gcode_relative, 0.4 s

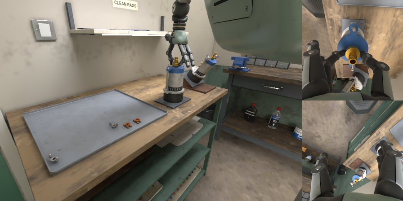R 449 -185 362, 0 0 -100, 0 100 0, 126, tips 0 -75 145, 23 74 147, 0 74 147, -23 74 147. L 616 80 216, -1 1 -100, 74 68 0, 32, tips 0 26 145, 23 -87 141, 0 -24 147, -23 -84 143. Base. Camera -153 219 343, 92 -2 -40, -2 -100 2

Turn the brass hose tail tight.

T2 G91 G1 X-0.1 Y0.6 Z-0.3 A-0.6 B0.1 C-49.1 S16.6
